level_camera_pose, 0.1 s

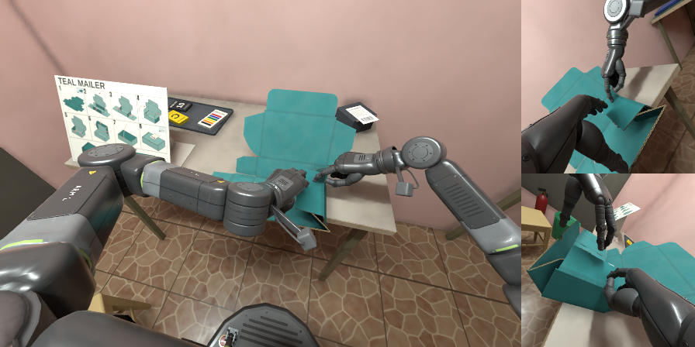R 215 478 362, -15 99 7, -88 -17 44, 0, tips 33 78 95, 28 108 122, 6 40 64, -10 38 58, -22 38 55. L 73 440 287, 12 96 25, -61 27 -75, 96, tips 15 12 123, 21 -106 124, 4 -106 125, -12 -107 121, -28 -103 103. Base. Head 14 46. Camera 1355, -1 76 65, 100 1 0
R554620341485599507412483544000t500500500i500500500m500500500r500500500l500500500 L518610322512596525439527425096t500500500i500500500m500500500r500500500l500500500 B500500500 E500500

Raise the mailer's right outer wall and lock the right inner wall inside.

R554621340487599506412485544000t500500501i499488503r500499501 L524611318511594531452532418096l500499499 E500499
